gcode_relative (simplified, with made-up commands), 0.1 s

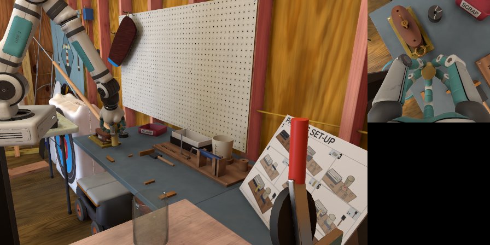R 412 176 102, 3 52 -85, 53 -73 -43, 29, tips 0 -22 145, 23 -7 145, 12 17 144, -14 19 146, -20 -7 145. Base. Camera 462 -1102 480, 20 94 -26, 98 -21 2

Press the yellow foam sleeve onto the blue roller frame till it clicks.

G91 G1 X18.0 Y-8.6 Z8.6 A-0.4 B0.3 C-3.9 S13.7
